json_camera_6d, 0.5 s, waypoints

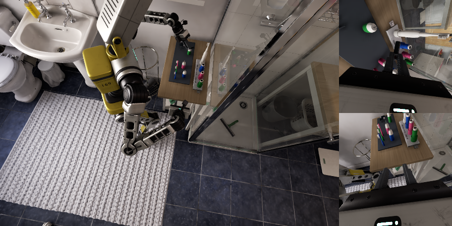R 66 -59 928, 13 -53 84, 98 19 -2, 39. L 135 -470 1085, 55 57 61, 51 35 -78, 12. Base. Camera 973, 5 -36 -93
{"right": {"position": [0.066, -0.059, 0.928], "rotation": [0.149, -0.823, -0.548, 0.981, 0.193, -0.024], "gripper": 0.039}, "left": {"position": [0.135, -0.470, 1.085], "rotation": [0.661, -0.744, 0.095, 0.510, 0.353, -0.785], "gripper": 0.012}, "base": [0.000, 0.000, 0.000]}

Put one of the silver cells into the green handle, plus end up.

{"right": {"position": [0.066, -0.059, 0.928], "rotation": [0.149, -0.823, -0.548, 0.981, 0.193, -0.024], "gripper": 0.039}, "left": {"position": [0.174, -0.386, 1.036], "rotation": [0.314, -0.692, 0.650, 0.765, -0.221, -0.604], "gripper": 0.000}, "base": [0.000, 0.000, 0.000]}
